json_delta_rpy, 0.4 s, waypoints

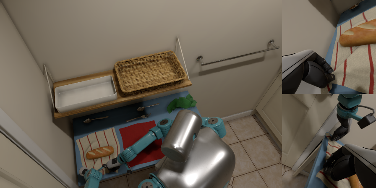R 395 259 22, -1 4 -100, 65 76 2, 0, tips 16 46 122, 22 53 124, 4 52 123. L 475 403 20, 0 0 -100, -94 -34 0, 0, tips 16 -44 122, 20 -57 125, 3 -54 124. Base. Camera -86 397 1386, 48 -39 -79, -67 -75 -3

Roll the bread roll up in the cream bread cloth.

{"right": {"position": {"x": -9.3, "y": 5.5, "z": 6.0}, "rotation": {"roll": 0.8, "pitch": 2.8, "yaw": 0.1}, "thumb": {"thumb_x": 4.1, "thumb_y": 29.9, "thumb_z": -16.9}, "index": {"index_x": -2.9, "index_y": -22.0, "index_z": -11.0}, "middle": {"middle_x": 1.0, "middle_y": -9.0, "middle_z": -4.0}}, "left": {"position": {"x": -10.1, "y": 5.7, "z": 6.5}, "rotation": {"roll": 0.3, "pitch": 0.9, "yaw": 0.6}, "thumb": {"thumb_x": 3.5, "thumb_y": -30.1, "thumb_z": -16.1}, "index": {"index_x": -0.5, "index_y": 25.1, "index_z": -11.5}, "middle": {"middle_x": 2.0, "middle_y": 11.2, "middle_z": -5.0}}}
